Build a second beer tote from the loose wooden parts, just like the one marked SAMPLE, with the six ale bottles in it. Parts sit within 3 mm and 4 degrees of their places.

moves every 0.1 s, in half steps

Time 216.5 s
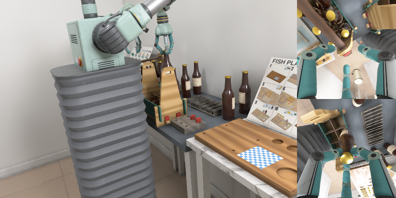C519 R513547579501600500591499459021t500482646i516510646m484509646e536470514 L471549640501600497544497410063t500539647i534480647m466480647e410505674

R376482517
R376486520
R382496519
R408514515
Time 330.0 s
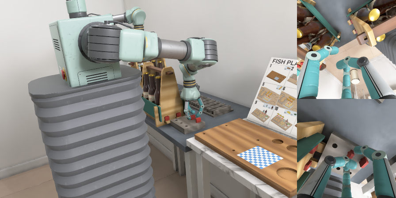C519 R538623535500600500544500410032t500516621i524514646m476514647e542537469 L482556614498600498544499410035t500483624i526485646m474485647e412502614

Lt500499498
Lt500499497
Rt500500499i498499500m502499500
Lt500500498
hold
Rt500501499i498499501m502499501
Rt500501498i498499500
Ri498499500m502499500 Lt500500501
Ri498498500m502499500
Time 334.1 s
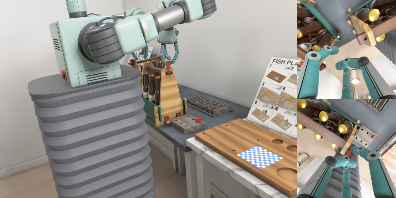C519 R515553545494599514543515411025t500517624i519511649m480511648e542495470 L482556614498600498544499410036t500483621i526485646m474485647e412501614

Lt500501502
R500504497504500501500
R500510497510502504500 Lt500500498
R498516496511502505500
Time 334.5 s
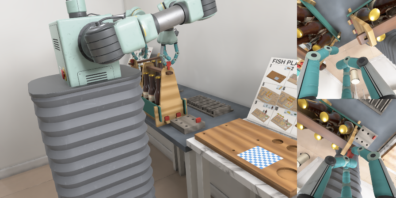C519 R515554546493598516543518411025t500517624i519511649m480511648e543496469 L481556614498600498544499410035t500483623i526485646m474485647e412501614

R498516496
R497516497503500500500 Lt500500499
R497514500496500496500
R497510500
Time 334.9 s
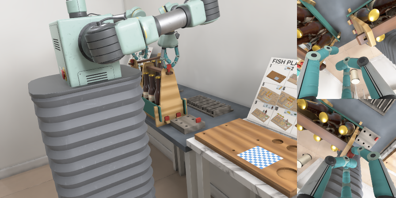C519 R515558546492598518542520412025t500517625i519511649m480511648e544499469 L482556613498600498544499410036t500483620i526485646m474485647e412501614

hold
R498500496499500499500 Lt500500501
hold
Lt500500501
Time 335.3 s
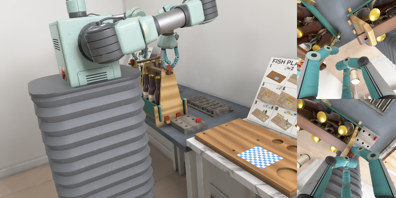C519 R515558546493598517542518411025t500517624i519511649m480511648e543499470 L481556614498600498544499410036t500483621i526485646m474485647e412501614

Lt500500501
Lt500500502
Rt500498501i502501500m498501500
hold
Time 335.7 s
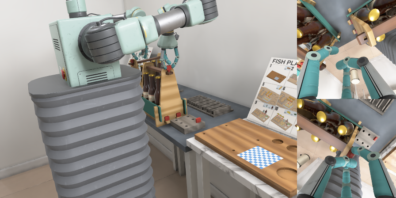C519 R515558546493598517543518411026t500517625i520511649m479511648e543499470 L482556614498600498544499410035t500483623i526485646m474485647e412501614

Rt500499500 Lt500500498
Ri502501499m498501499 Lt500500497
Rt500501499m498501500
Rt500500499m498502499
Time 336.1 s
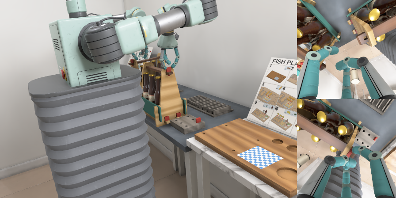C519 R515558546493598517543518411028t500516625i521512648m478512648e543499470 L482556614498600498544499410036t500483621i526485646m474485647e412501614

Rt500499500i502501499
Rt500498501
Rt500499500i502501499
hold
Lt500500501
Rt500500499
Lt500500502
Rt500501499
Rt500501499 Lt500500502
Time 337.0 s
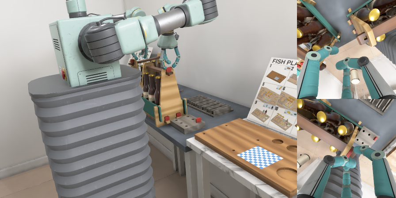C519 R515558546493598517542518411031t500515623i524514647m476514647e543499470 L482556614498600498544499410036t500483622i526485646m474485647e412501614

Rt500501499 Lt500501502e507490498
Rt500501499 Le506480497
Rt500501499 Lt500500498e507472496
Rt500501499 Lt500499496e506468494
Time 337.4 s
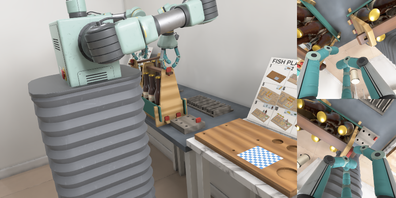C519 R515558546493598517542518411032t500516622i524514647m476514647e543499470 L482556614498600498544499410035t500483623i526485646m474485647e412499613

Rt500501499 Le508470494
Rt500500499
Rt500499501 Le508486497
Rt500498501
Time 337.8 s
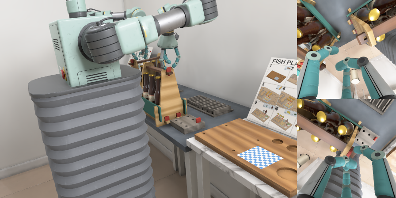C519 R515559546493598517542518411032t500516622i524514647m476514647e543499470 L482556614498600498544499410036t500482620i526485646m474485647e412495612

hold
Lt500500501
Rt500500499
Lt500500501
R500488494t500501499 L507496493t500501501
R501466490t500501499 L534492479t500501502
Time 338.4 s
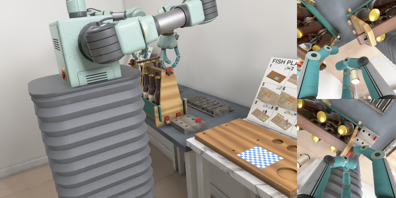C519 R515558546493598516543518411031t500515621i524514647m476514647e543499470 L482556614498600498544499410036t500482621i526485646m474485647e412494612

R507442481t500501499 L564490465
R518430459t500501499 L592490453t500500502
R531436433t500501499 L606494444501500501500
R543458409t500501499 L609506435t500499498
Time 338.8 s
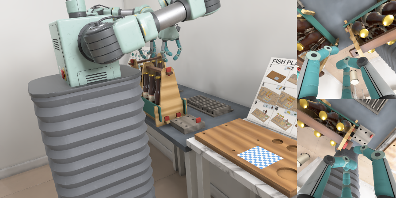C519 R518548540494598517542518411032t500517620i524514647m476514647e545492463 L496555607498600498544500410035t500483624i526485646m474485647e427490611

R550480393 L603520430504500501500t500500497
R553496387 L597532427506500500500t500500497
R553502384t500500501 L590540426506500500500
R551504386 L585546423506500500500
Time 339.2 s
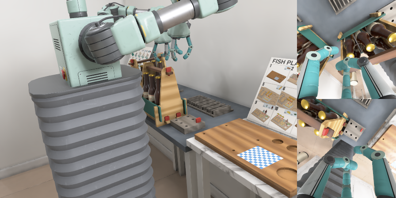C519 R527546520494598517543518411033t500517619i524514647m476514647e551491443 L515560594496600501544503410035t500483620i526485646m474485647e448491605

R553502384t500500502 L582550420506500500500
R553502384t500500502 L579554418506500500500
R556502384 L573556415506500500500t500500501
R554502386t500499500 L567560412506500500500
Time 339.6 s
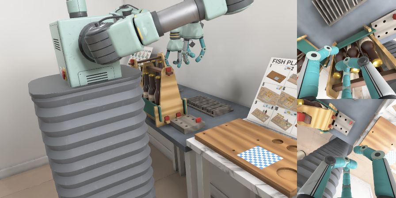C519 R537547500493598517542518411032t500517622i524514647m476514647e553492420 L530571580495600505544506410036t500483620i526485646m474485647e466496597

R551502391t500499500 L562562410506500500500t500500501
R542500410 L555564408506500500500t500500501
R530500431t500500499 L548566407506500500500t500500502
R515498464 L540568406506500500500
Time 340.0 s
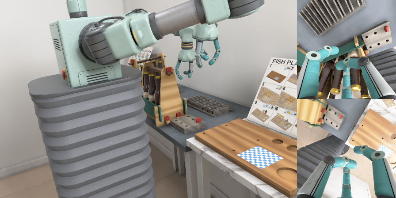C519 R546547482493598517542518411032t500516622i524514647m476514647e550494402 L541583563494599508544510411036t500483622i526485646m474485647e482503586

R504498487 L532570403506500500500
Rt500499500 L523572403t500500498
L515572401503500500500t500500497
R496498502 L505570399503502500500
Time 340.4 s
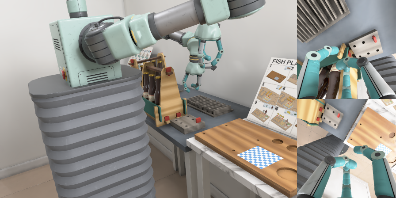C519 R547547481493598517543518411032t500516621i524514647m476514647e550494401 L546596545494599511544513411036t500483621i526485646m474485647e493512573

L496568397
Rt500500499 L492568398501500499500
L492566404501500499500
Rt500501499 L493556421
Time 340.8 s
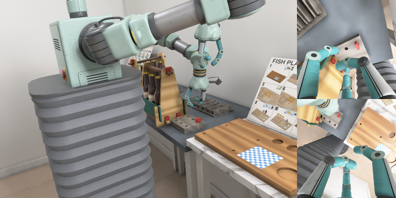C519 R547547480493598517542518411031t500516620i524514647m476514647e550494401 L546608529494599512543514411036t500483620i526485646m474485647e500522560

Rt500501499 L496542444t500500501
Rt500501499 L498522470
Rt500501499 Lt500500501
Lt500500501
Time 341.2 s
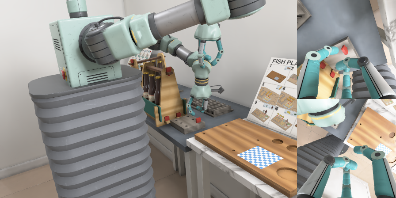C519 R547547480493598517542518411032t500517619i524514647m476514647e550494401 L546615519494599513543514411036t500483621i526485646m474485647e502527554

Lt500500502
hold
Rt500500501 Lt500501502
Rt500500502
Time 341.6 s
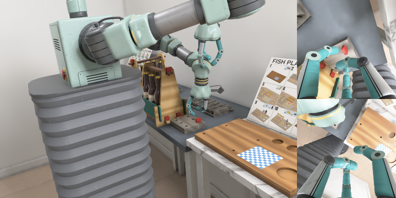C519 R547547480493598517542518411033t500517619i524514647m476514647e550494401 L546615519494599513543514411035t500483623i526485646m474485647e502527554

R496498502 L496498502t500500498
R494496503t500500503 L494498503t500499497
Rt500500502 Lt500499497
Rt500500499
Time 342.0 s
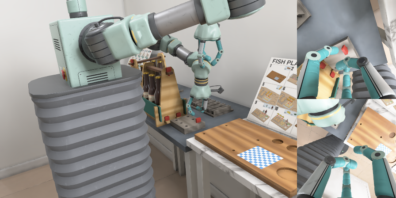C519 R547547481493598517542518411032t500517622i524514647m476514647e550494401 L546615519494599513543514411036t500483621i526485646m474485647e501527555

R496498502t500499500
Rt500499500
Rt500500499 Lt500501500
Rt500500499 L497506500t500502501
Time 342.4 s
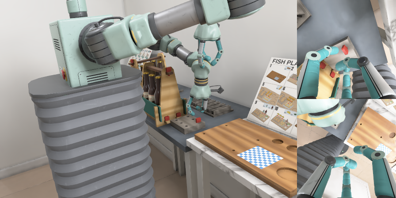C519 R547547481493598517543518411032t500517621i524514647m476514647e550494401 L546615519494599513543514411036t500483620i526485646m474485647e501527555

Rt500499500 L496520502t500501500
L494530500
Rt500499500 L496528502t500499499
L497524500t500499499
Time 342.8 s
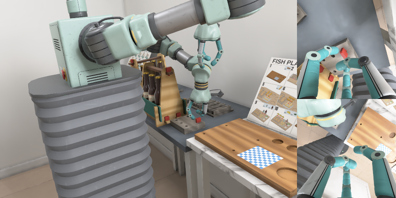C519 R547547481493598517542518411031t500516621i524514647m476514647e550494401 L546620519494599513543514411035t500483620i526485646m474485647e501530554

Rt500500499 L496520502
L496512502t500500499
Rt500501499 Lt500501500
Rt500501499 L497500500t500502501
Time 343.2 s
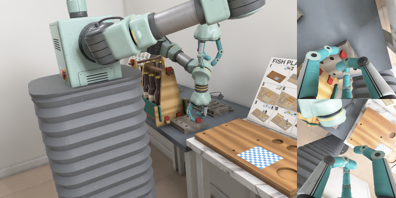C519 R547547481493598517542518411032t500516620i524514647m476514647e550494401 L546623519494599513543514411035t500484620i526485646m474485647e501532553

Rt500501499 Lt500501500
Rt500501499
Li497501500m503502500
Lt500500499i498501501m502501501
Rt500500501
Rt500500502 Lt500499499i498501501m502501501
Rt500500502 Lt500499498
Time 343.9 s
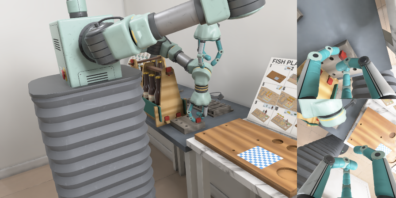C519 R547547481493598517542518411033t500517620i524514647m476514647e550494401 L546623519494599513543514411032t500484618i524486647m476486648e501532553

Rt500500503 Lt500499499
Rt500500502 Li498501501m502501501
Rt500499500 Lt500500501
Rt500499500 Li498501500m503501500
Lt500500501i497502499m504502499
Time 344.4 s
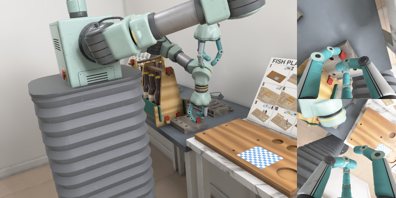C519 R547547481493598517542518411032t500517622i524514647m476514647e550494401 L546623519494599513543514411029t500483618i522488648m478488649e501532553

Rt500500499 Lt500500502i497502500m504502499
Rt500500499 Lt500500502i497502500m504502499
Rt500499500 Lt500500503m504502499
Lt500500503i496501499
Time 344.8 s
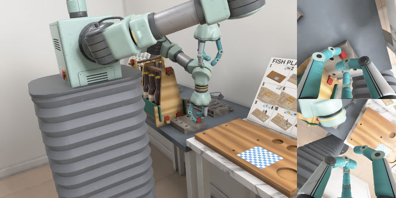C519 R547547481493598517542518411032t500516622i524514647m476514647e550494401 L546623519494599513543514411026t500483620i520489649m481489648e501532553

Rt500499500 L496496502t500500503
L496478502t500501503
L496454502
Rt500501499 L499430507t500500499
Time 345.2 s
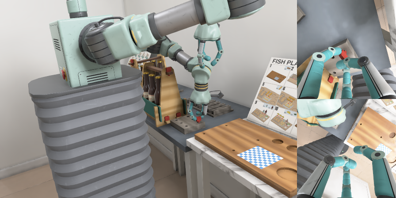C519 R547547481493598517542518411031t500515622i524514647m476514647e550494401 L545620519494599513543514411025t500483624i520489649m481490648e501530554

L499418516
Rt500501499 L499412541499500499500
Rt500501499 L499412568496500499500
L498414589
